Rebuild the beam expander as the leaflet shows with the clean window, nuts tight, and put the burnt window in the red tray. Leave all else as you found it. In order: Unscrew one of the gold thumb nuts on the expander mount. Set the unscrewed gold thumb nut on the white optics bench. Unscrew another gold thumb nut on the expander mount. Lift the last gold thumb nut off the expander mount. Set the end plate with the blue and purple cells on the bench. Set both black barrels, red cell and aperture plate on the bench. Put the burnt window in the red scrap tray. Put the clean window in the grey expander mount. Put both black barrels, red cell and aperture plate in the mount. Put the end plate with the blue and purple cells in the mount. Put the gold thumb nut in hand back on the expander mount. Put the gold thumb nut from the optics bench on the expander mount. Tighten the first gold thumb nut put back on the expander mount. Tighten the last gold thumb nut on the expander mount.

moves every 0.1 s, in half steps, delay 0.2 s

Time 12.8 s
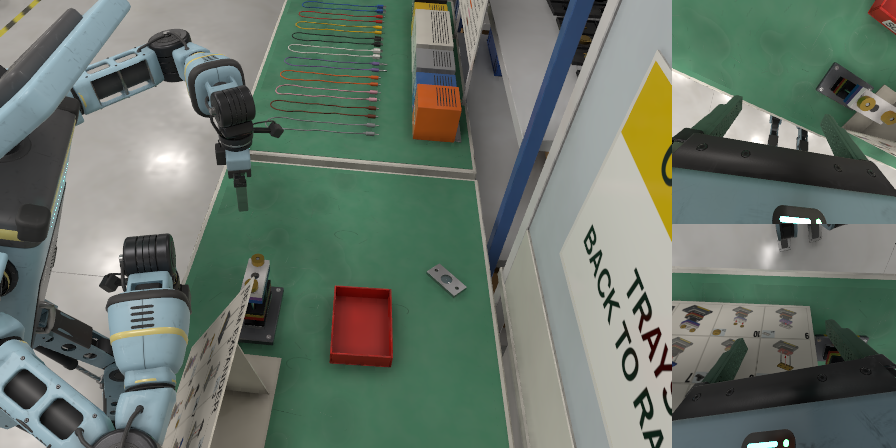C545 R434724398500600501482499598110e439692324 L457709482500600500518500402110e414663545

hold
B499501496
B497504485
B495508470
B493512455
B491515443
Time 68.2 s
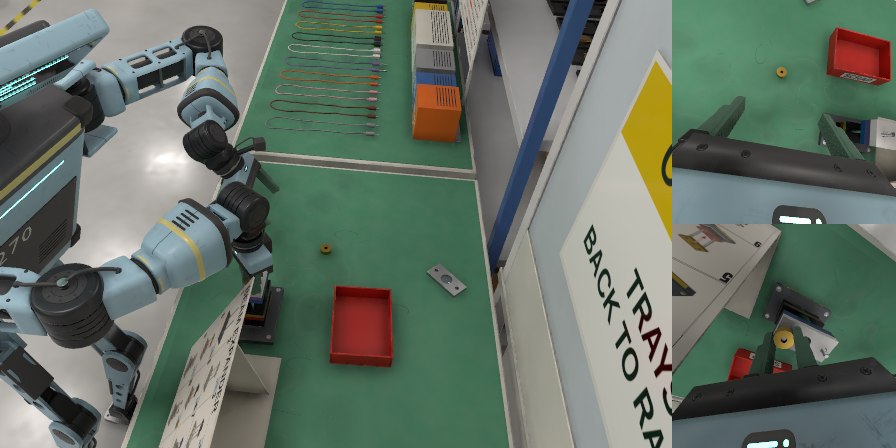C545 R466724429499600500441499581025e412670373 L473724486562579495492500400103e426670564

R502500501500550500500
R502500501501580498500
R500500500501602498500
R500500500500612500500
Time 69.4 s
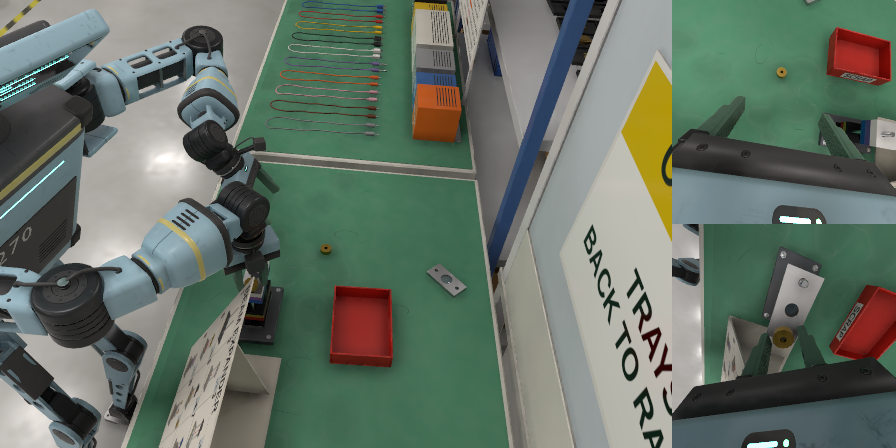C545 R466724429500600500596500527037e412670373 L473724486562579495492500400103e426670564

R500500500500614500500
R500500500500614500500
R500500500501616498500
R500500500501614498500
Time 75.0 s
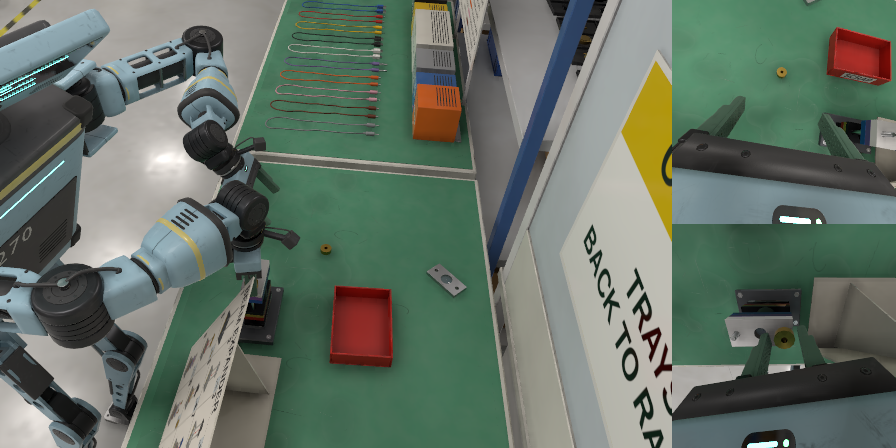C545 R466724429500600500494500400037e412670373 L473724486562579495492500400103e426670564

R500500500500512500500
R500500500500464500500
R500500500500422500500
R500500500500398500500
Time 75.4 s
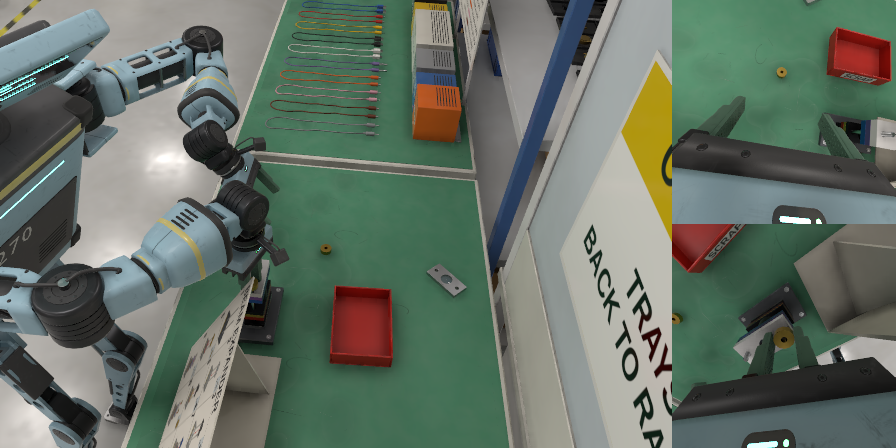C545 R466724429500600499465500406027e412670373 L473724486562579495492500400103e426670564

R500500500499388502494
R500500500499386502500
R500500500499386502500
R500500500499386502500
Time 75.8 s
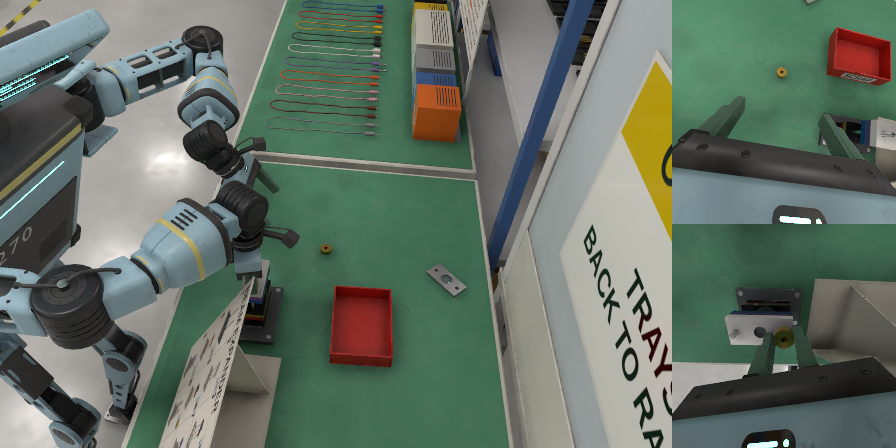C545 R466724429500600500538500408027e412670373 L473724486562579495492500400103e426670564

R500500500499386502500
R500500500500386500500
R500500500500386500500
R501500498500386500500
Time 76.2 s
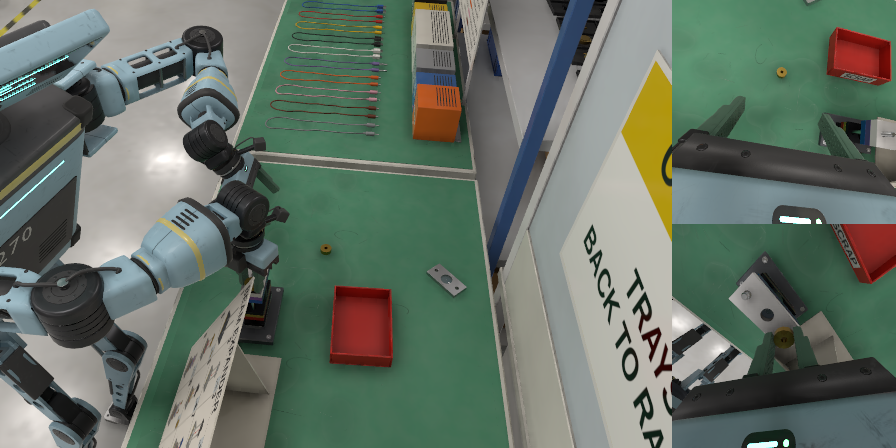C545 R466724429500600500595500468027e412670373 L473724486562579495492500400103e426670564

R501500498499386502500
R501500498499386502500
R502500501500386500500
R502500501500386500500
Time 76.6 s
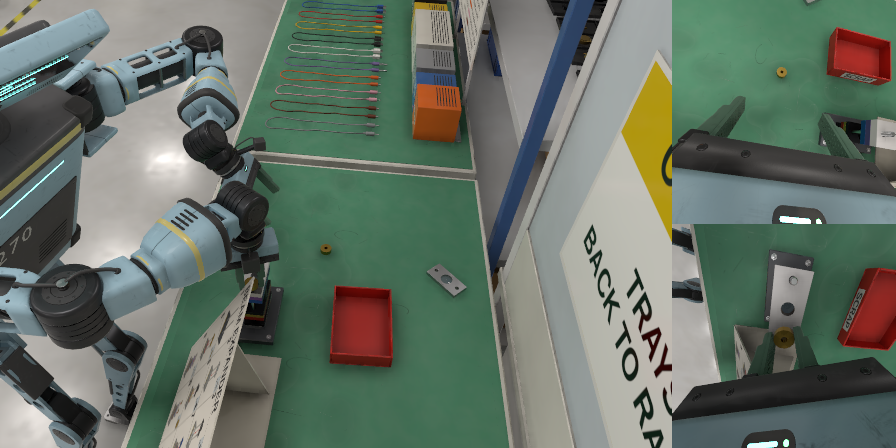C545 R466723429500600500587500549027e412670373 L473724486562579495492500400103e426670564

R500500500500386500500
R500500500499386502500
R500500500499386502500
R500500500500390500500
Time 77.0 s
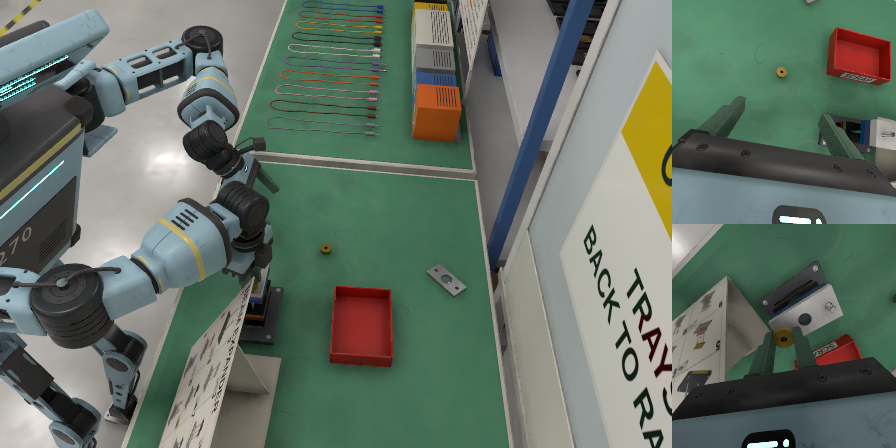C545 R466723429500600501520499598025e412670373 L473724486562579495492500400103e426670564

R500500500498408499500
R500500500498434499500
R500500500500464500500
hold
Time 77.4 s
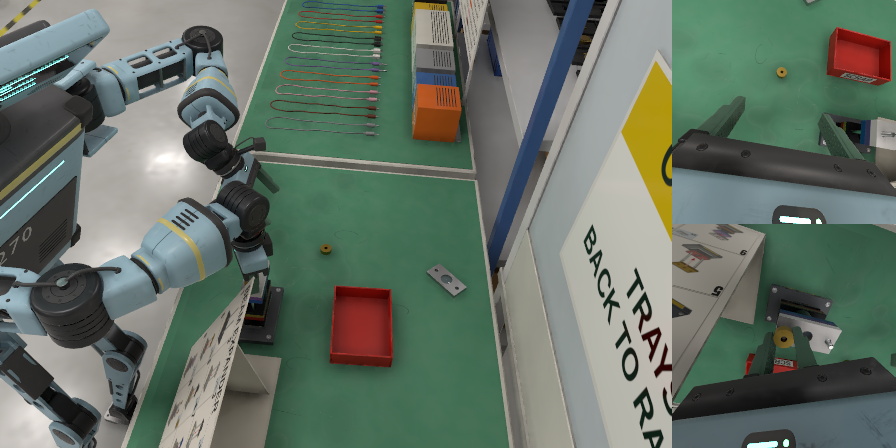C545 R466723429500600500450500587025e412670373 L473724486562579495492500400103e426670564

hold
hold
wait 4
R498500499500522500512
R498500499500546500500
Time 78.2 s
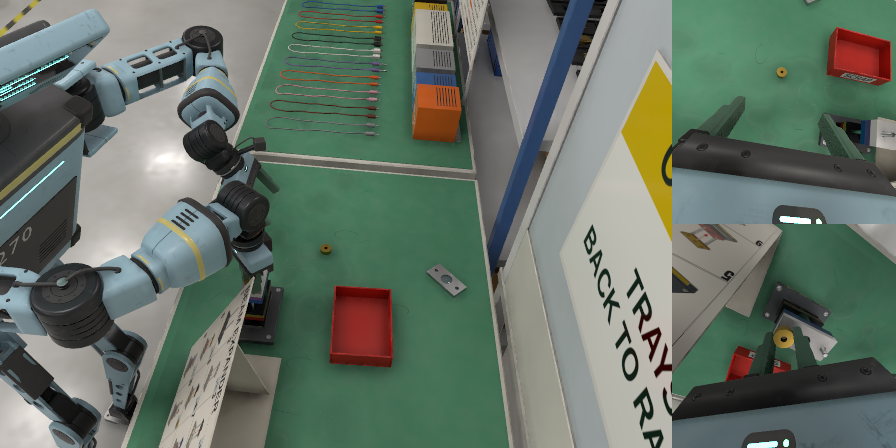C545 R466723429500600500441500581025e412670373 L473724486562579495492500400103e426670564

R498500499500574500500
R500500500500594500500
R500500500500602500500
R500500500501604498500
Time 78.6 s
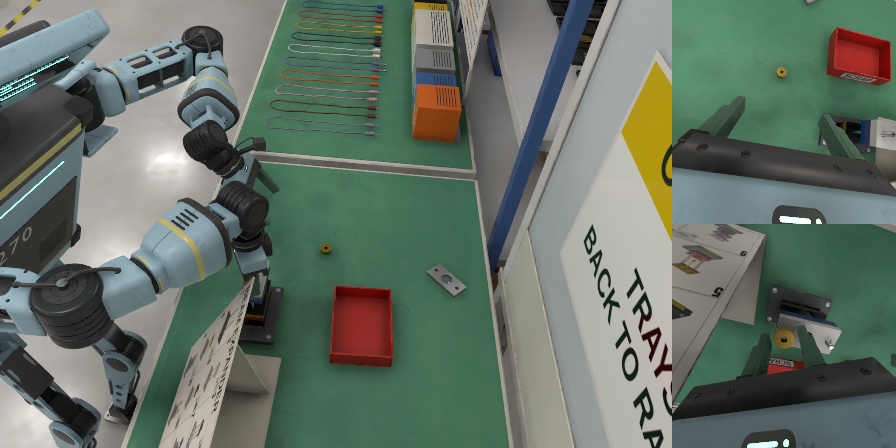C545 R466723429500600500479500598037e412670373 L473724486562579495492500400103e426670564

R500500500501606498500
R500500500500606500500
R500500500500604500500
R502500501501604498500
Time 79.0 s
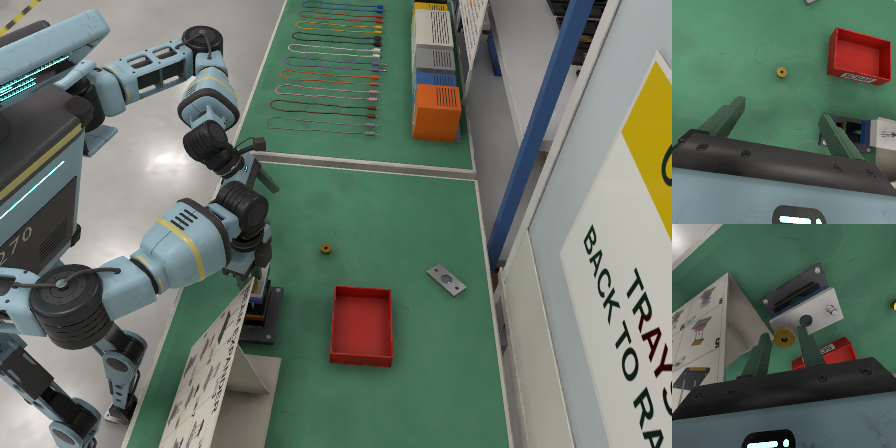C545 R466723429500600500554500584037e412670373 L473724486562579495492500400103e426670564

R500500500501604498500
R500502500500604500500
R500502500500604500500
R500500500501602498500
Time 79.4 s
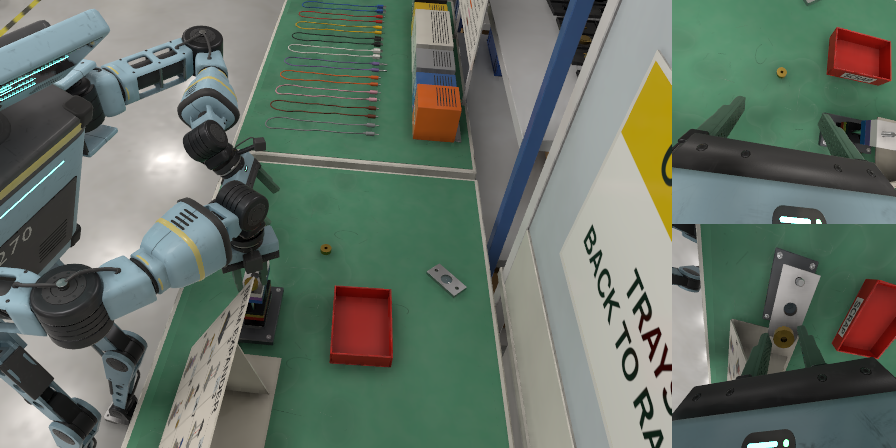C545 R466723429500600500597500523037e412670373 L473724486562579495492500400103e426670564

R500500500501584498500
R500500500500556500484
R500500500500510500500
R500500500500466500500
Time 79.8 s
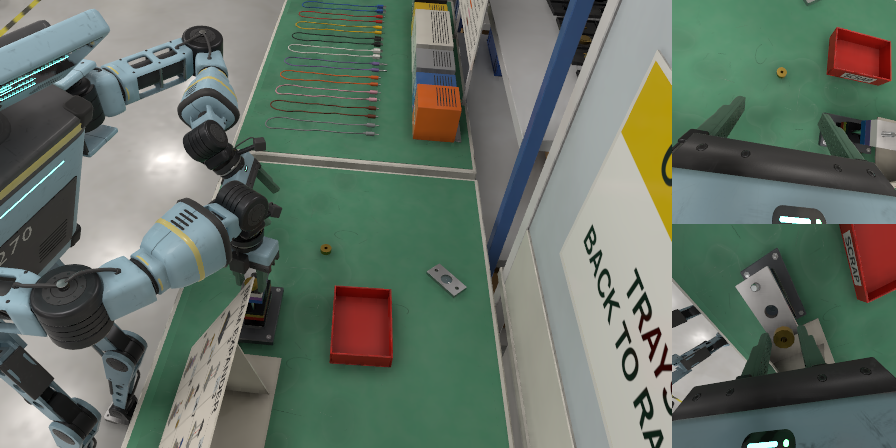C545 R466724429500600500590500457037e412670373 L473724486562579495492500400103e426670564

R500500500500428500500
R500500500500406500500
R500500500499396502500
R500500500499394502500
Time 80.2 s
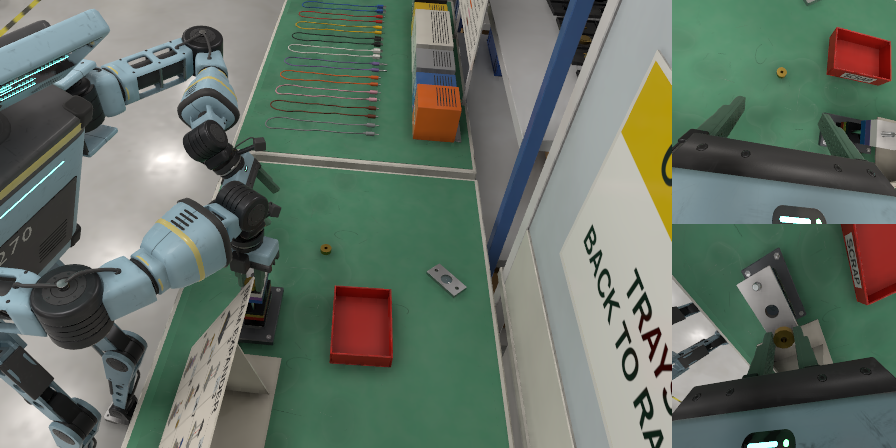C545 R466724429500600500599500488027e412670373 L473724486562579495492500400103e426670564

R500500500499394502500
R500500500500396500500
R500500500500396500500
R500498500499396502500
